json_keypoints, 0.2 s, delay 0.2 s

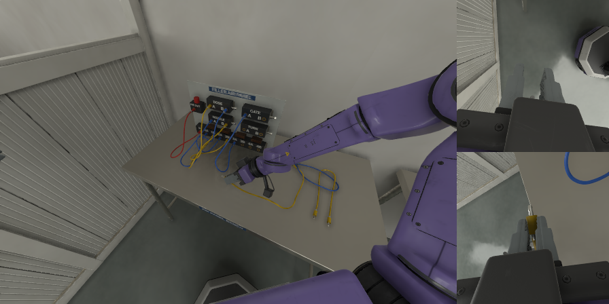R 452 -83 205, 29 62 -73, 66 -68 -31, 13. L 534 566 382, 19 -19 -96, -71 -71 0, 25. Base. Head -11 46. Camera 129 -15 692, 68 -13 -72, -19 -98 0
{"right": {"points": [416.8, -157.0, 292.4, 440.9, -71.8, 209.8, 462.5, -94.0, 199.6]}, "left": {"points": [511.2, 589.6, 497.7, 518.6, 550.4, 382.3, 550.3, 582.0, 382.3]}, "base": [0.0, 0.0, 0.000], "head": [-0.194, 0.801]}

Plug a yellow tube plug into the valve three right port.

{"right": {"points": [406.3, -79.8, 315.3, 450.1, -0.1, 236.3, 461.2, -15.4, 229.6]}, "left": {"points": [511.3, 589.3, 497.8, 518.7, 550.1, 382.4, 550.5, 581.7, 382.4]}, "head": [-0.193, 0.801]}
